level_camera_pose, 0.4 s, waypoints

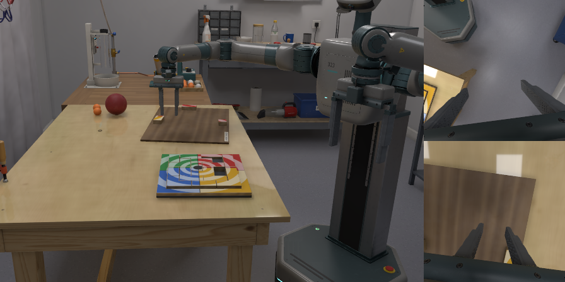R -180 528 1903, 1 100 0, -100 1 5, 53. L 363 361 1006, 0 100 0, 58 0 -81, 128. Base. Camera 620, 1 33 94, 100 -2 0
R455632726501600500400501505053 L591590502500600500558500419128 B500500500

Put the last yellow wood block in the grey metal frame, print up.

R440635756501600500400500508053
